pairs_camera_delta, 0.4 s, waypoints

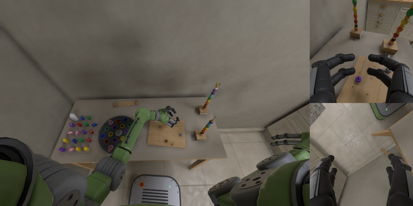R 647 219 576, 0 58 81, -83 -46 33, 126, tips 18 -74 147, 18 74 147, -18 74 147, -18 -74 147. L 139 92 816, 82 11 57, 28 78 -56, 27, tips 18 22 131, 18 -22 130, -18 -21 131, -18 21 131. Base. Camera 816, 0 -58 -81

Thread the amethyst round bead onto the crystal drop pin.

R: position x=+0 y=+0 z=-1 | L: position x=-7 y=+35 z=+60 rotation rx=-0.2 ry=+0.1 rz=+0.8 grip=-1 thumb thumb_x=+0 thumb_y=+0 thumb_z=+1 index index_x=+0 index_y=+0 index_z=+0 middle middle_x=+0 middle_y=+0 middle_z=+0 ring ring_x=+0 ring_y=+0 ring_z=+0 | base forward=+0 left=+0 turn_left=+0.0
